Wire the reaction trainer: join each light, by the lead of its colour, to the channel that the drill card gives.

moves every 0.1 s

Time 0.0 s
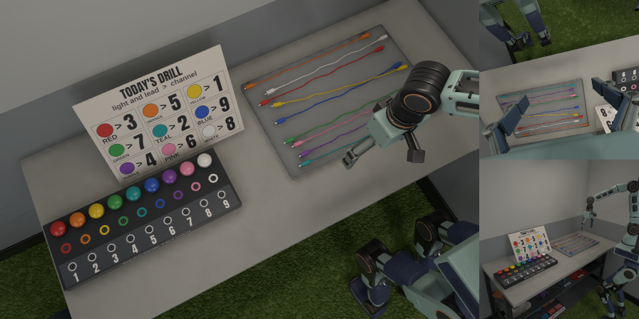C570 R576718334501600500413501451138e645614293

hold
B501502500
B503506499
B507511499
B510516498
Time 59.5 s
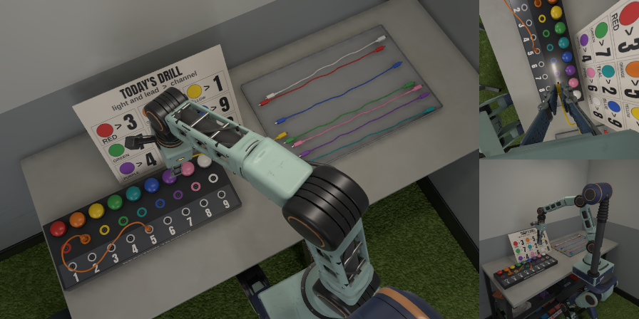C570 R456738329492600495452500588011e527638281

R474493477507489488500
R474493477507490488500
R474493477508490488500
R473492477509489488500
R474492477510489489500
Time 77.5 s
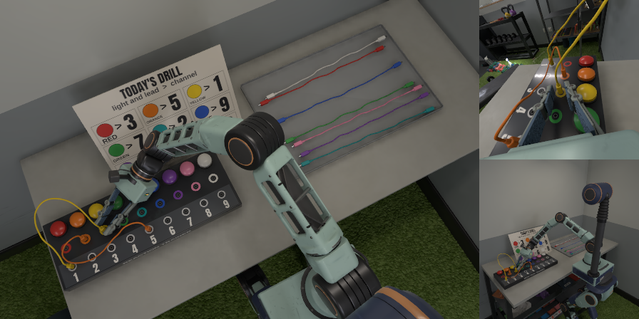C570 R405779302442550436426500567026e506683326

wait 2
R501499501
R503496503
R507491507
R511485512
R514477515
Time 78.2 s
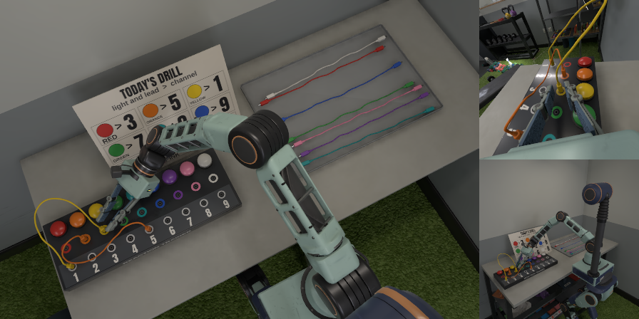C570 R408776305442550436426500567026e508680326

R514468515
R512460513
R510453512
R509450509
R508448509
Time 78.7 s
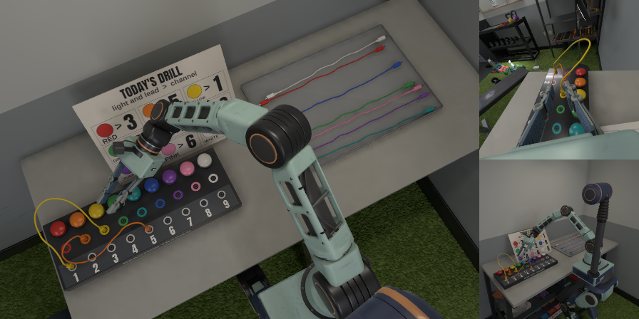C570 R414753312442551436426500568026e517666320

R508449509500499500500
R509451509500498500500
R515460509500496500500
R523475511501493499500
R532491514503489498500
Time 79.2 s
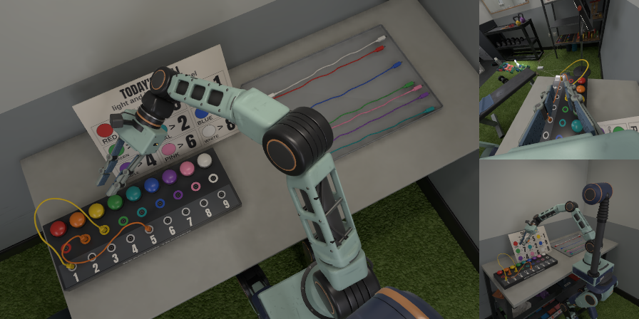C570 R422730318446552434423500563026e523657315

R541506515504485496500
R546515516505483496500
R548519517506482496500
R549520517506482497500
R549520517506482497500
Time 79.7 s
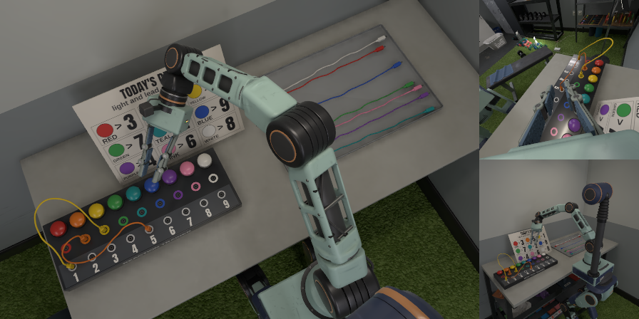C570 R447736327470562427407499538026e525660320

R549520517507481497500
R548519516507481498500
R549519516507482498500
R550519517508482498500
R548518518507482499500
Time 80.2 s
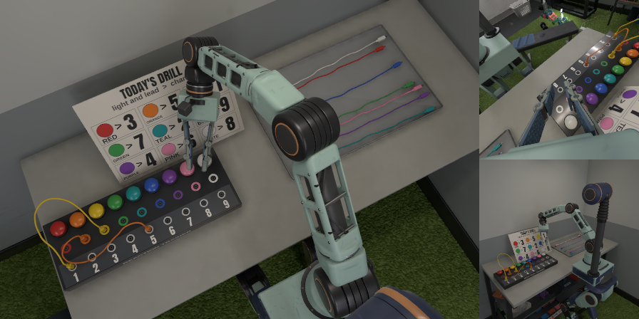C570 R473746337496572431400500505026e528662322

R548517520505481499500
R547515522504481500500
R546513525502480500500
R545511527501480499500
R544510528500481499500
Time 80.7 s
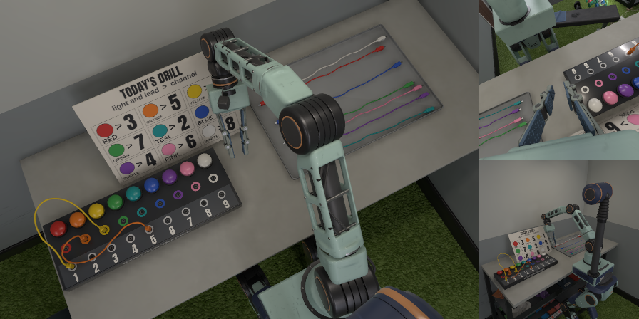C570 R499753351519576438405500470026e531666327

R544508527499481499500
R544508528499480499500
R543509528499480499500
R544509528500480499500e508509509
R545509529500481498500
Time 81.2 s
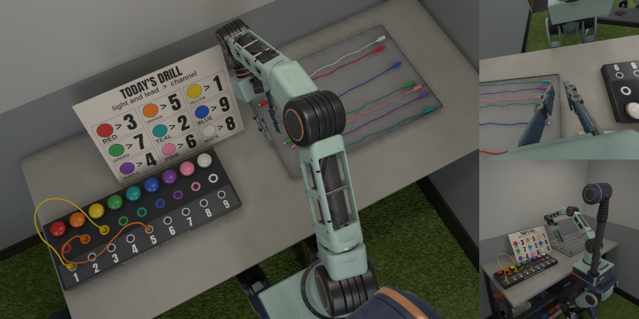C570 R523757367541574447421499438026e534672333

R544508529500481498500
R542509531499480498500
R541509533499480498500
R538509535499481497500
R537508537499481496500
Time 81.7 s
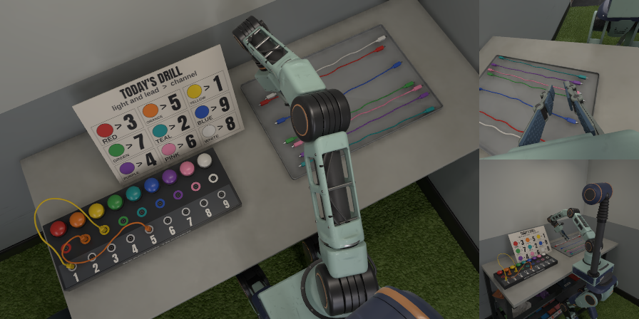C570 R546761384560571463447500415026e537677337

R535509539499480496500
R534509540499480496500
R535509541499480495500
R534509540500481495500
R533509540500481495500e508510506
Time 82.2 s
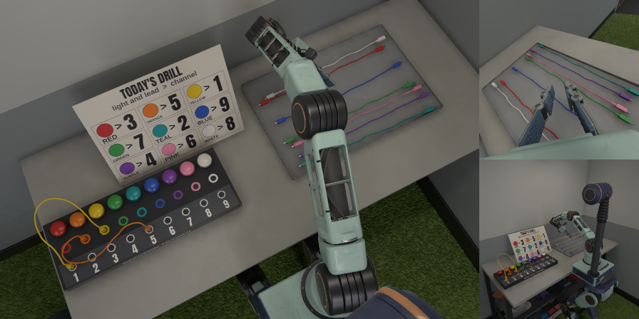C570 R565765406575565484480499402026e539685341

R534509540500480495500e510508506
R534509540501481495500e510506504
R534510540501480495500
R533510541501480495500
R533509541502481496500
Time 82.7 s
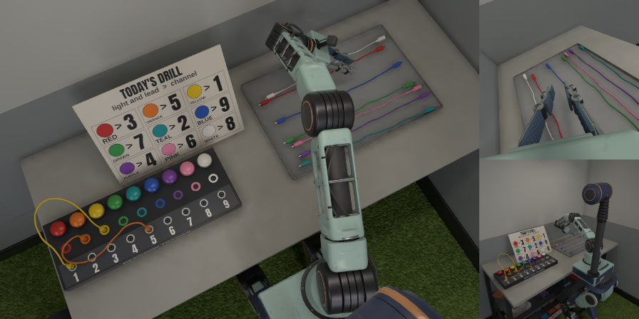C570 R583770429581557512515499401026e544690344

R532509539502481496500
R533511538502481496500
R528514534502484497500
R523517527502487498500
R516516518502491498500
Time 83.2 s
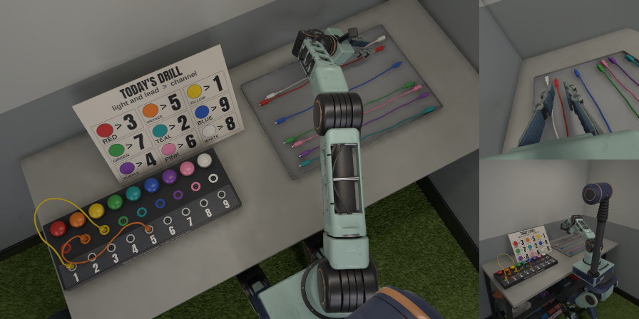C570 R599776448578551536543499410026e551696347

R509514509
R503510504
hold
hold
hold
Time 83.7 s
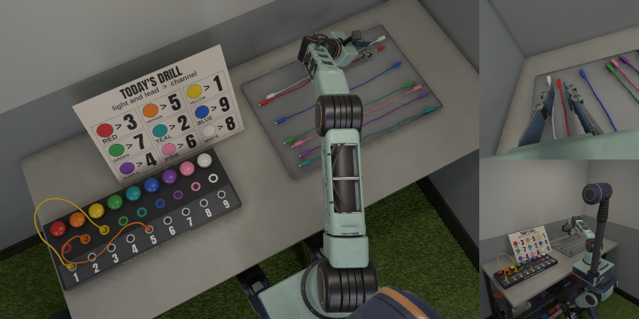C570 R602780450577550540546500411026e552699348

R504503503
R511506506
R518510509500499500500
R521512511
R519511510
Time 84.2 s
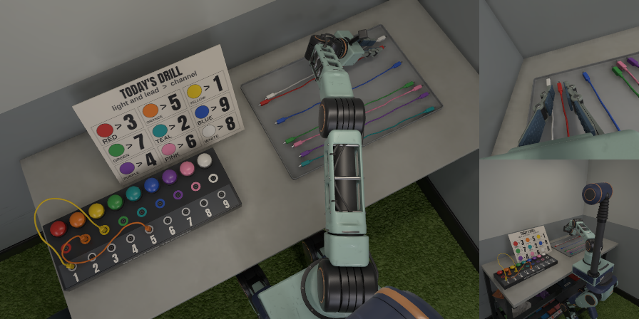C570 R609784454577550540547499412026e556706349

R514508507
R507503504
hold
hold
hold
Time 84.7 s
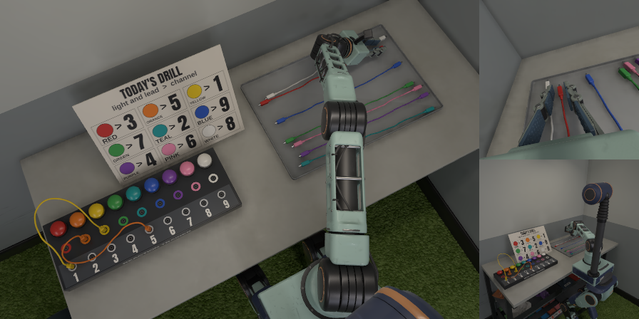C570 R612786456577550540547500412026e558711350

R500500500
R500502500
R500505500
R500507500
R500506500
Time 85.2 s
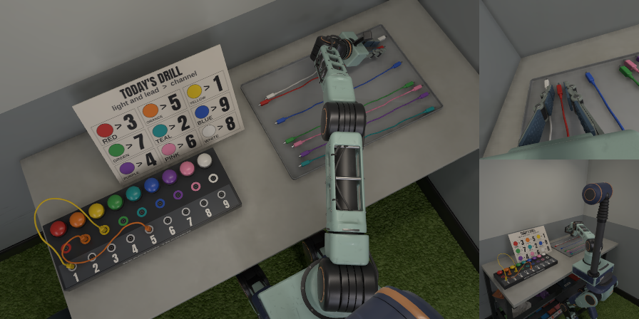C570 R612788456577550540547500412026e558712350

R500505500
R500505500
R500506500
R500506500
R500500500
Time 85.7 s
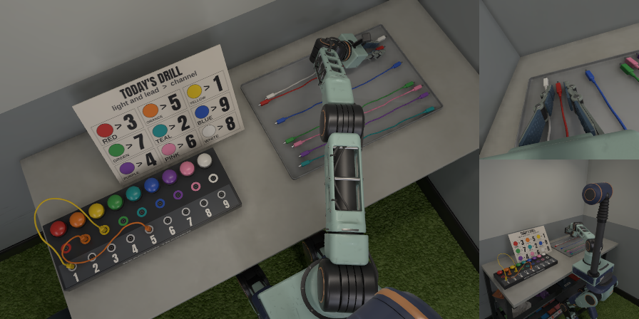C570 R612790456577549541547500412026e557714350

hold
hold
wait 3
R500500500500500500474
hold
hold
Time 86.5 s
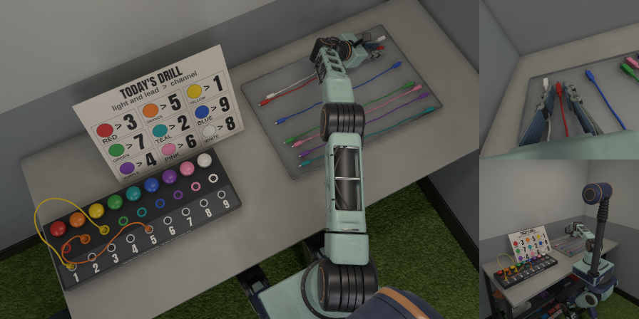C570 R612790456577550540547500412019e558714350

hold
hold
hold
hold
hold
R500496500
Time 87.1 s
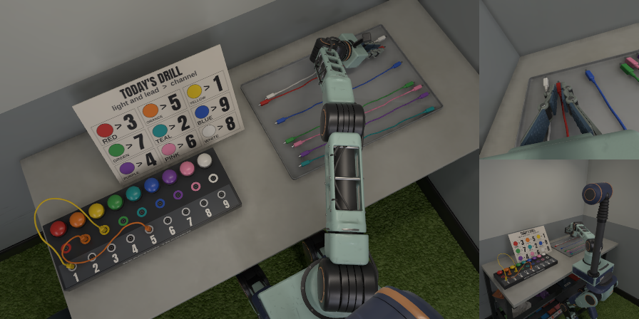C570 R612790456577550540547500412011e558714350

R499492500500500501500
R495486495500501502500
R489482489499501503500
R480479481497502505500
R474479473495504508500
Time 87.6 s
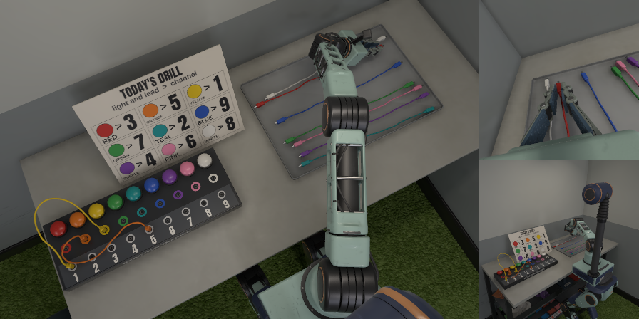C570 R608782451575554539546500411011e556700348

R469480467495505510500
R466481464495505511500
R464482463495505511500
R464482463494505511500
R464482462494505511500e504466480
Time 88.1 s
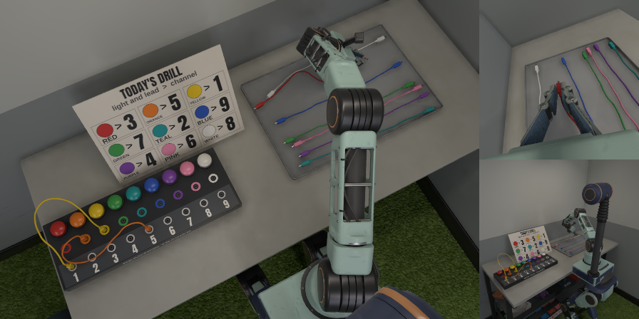C570 R590772432566570528539501408011e554676338

R464481462495505511500
R465481462495506511500
R464482463495506512500
R464482463495505512500
R465482463496505511500
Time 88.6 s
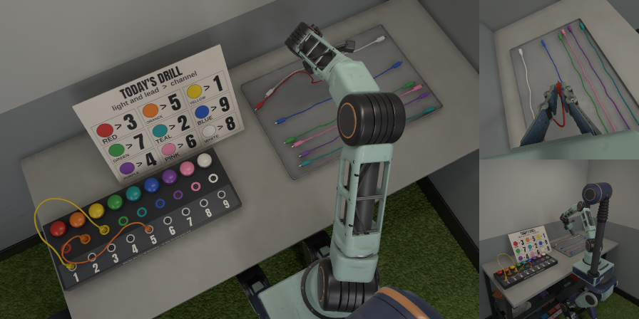C570 R571761411552584517531501405011e556659325

R465482464496505512500
R464482464496505512500
R463481463496505512500
R464481464496504511500
R463481464497504510500
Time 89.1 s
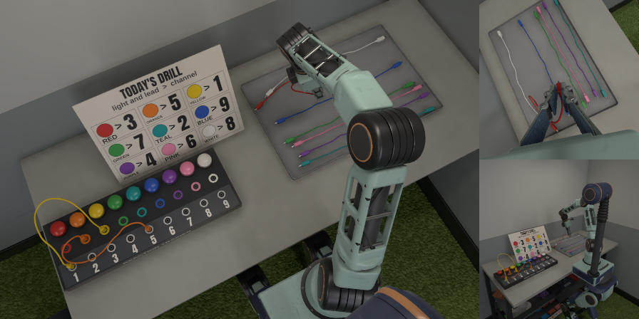C570 R551751390534594509523501403011e556647310

R463481465498504508500
R461481467498503506500
R461482468498502504500e495490480
R460482468
R461482469499501502500
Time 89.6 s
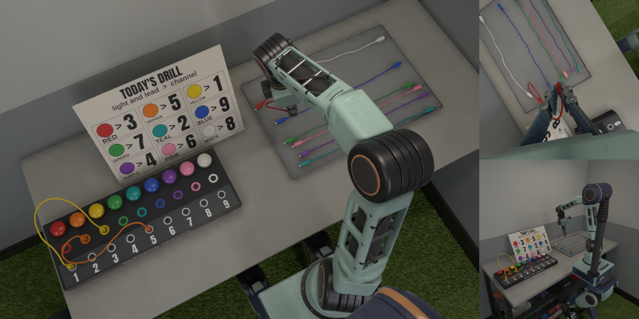C570 R531741371526596506518501402011e553639296

R459481468499501502500
R460481468498501502500
R460481469498502502500
R460481469
R460481468499501502500
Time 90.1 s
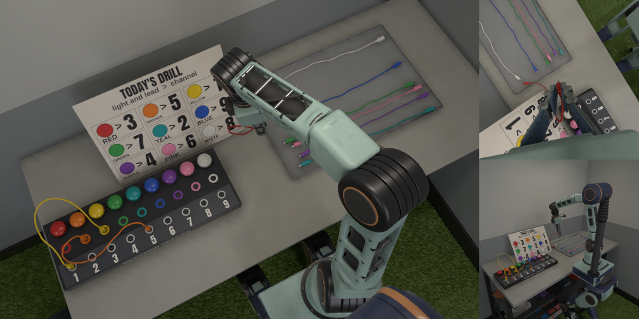C570 R510730353524597504516500401011e548636287

R460482468
R461482469499501502500
R460482469499502502500
R460481468
R461481468499501501500
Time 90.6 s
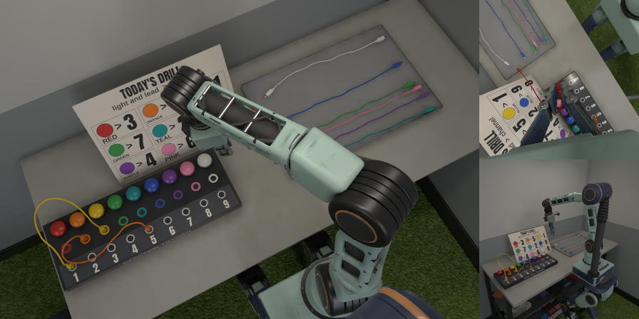C570 R488720335521598503514501401011e543635282

R461482468499501502500
R461482469499501502500
R461481469499501502500
R460482469499501502500
R461483469500502502500
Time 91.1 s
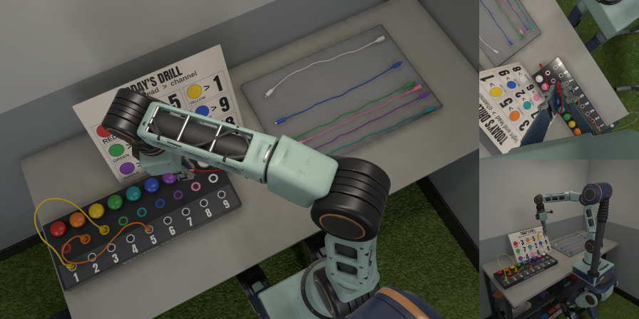C570 R467710318519598502512500401011e536637284

R461484471500503503500e481508511
R462489476499505504500
R464496482499508506500
R465503488499511508500
R466507493500514509500
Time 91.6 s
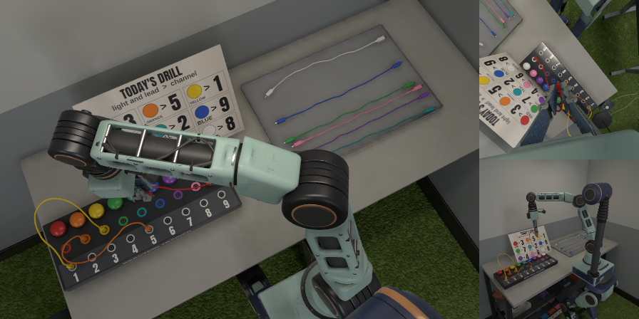C570 R446705305511599500499500400011e526641289

R466509496501515510500
R466510497501516511500
R466510496502516511500
R467511497503516510500
R467510497503516510500
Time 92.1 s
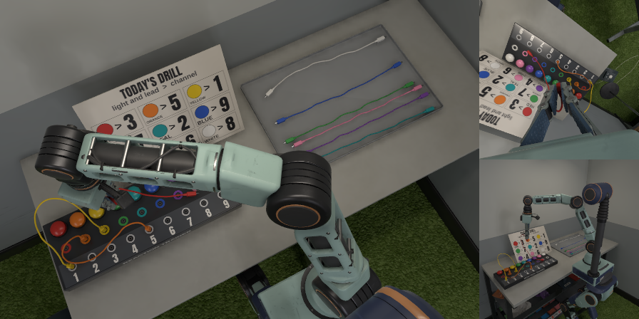C570 R428711302493600503469500405011e520643289

R467510497504516510500
R467512497505516509500
R467516495505515509500
R468522493505514508500
R469529491505514507500
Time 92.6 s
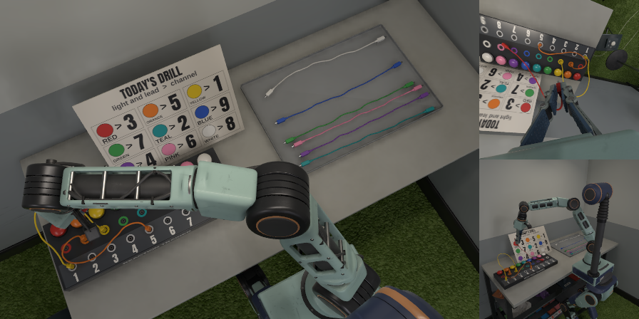C570 R410719299480597514443500418011e512646285

R470537489505514507500
R472541487505514506500
R473543486505513505500
R474540487505512505500
R484526491503508504500e482513493
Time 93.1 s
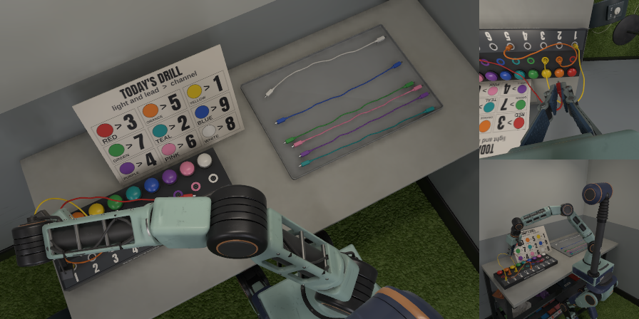C570 R394741292476593529424500436011e496655279

hold
R501499501
hold
hold
hold
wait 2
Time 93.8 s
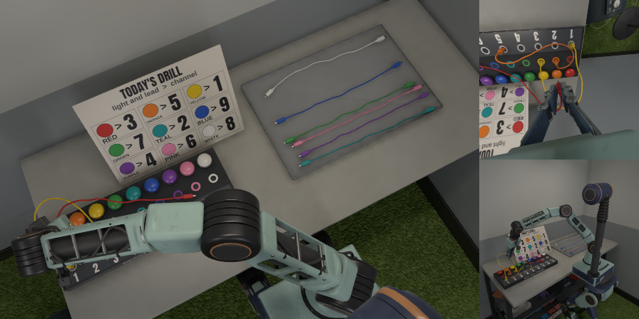C570 R393743291475592530422499437011e495656279

R488519494503506501500
R476537488505511503500
R472546485506512503500
R475542487505512504500
R480537490504509503500
